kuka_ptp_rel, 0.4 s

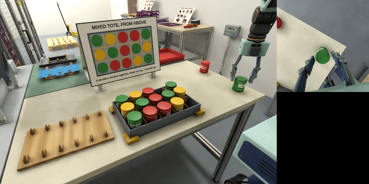R joints 36 32 -5 111 4 36 3, 383 -293 75, 0 -1 -100, -71 -70 0, 68. Torso joints 375. Base. Camera -17 454 436, 77 -35 -53, -43 -90 -4

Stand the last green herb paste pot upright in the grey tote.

PTP_REL {A1 0.03, A2 0.04, A3 -0.01, A4 -0.14, A5 -0.01, A6 0.20, A7 -0.01}
GRIP(45.4)
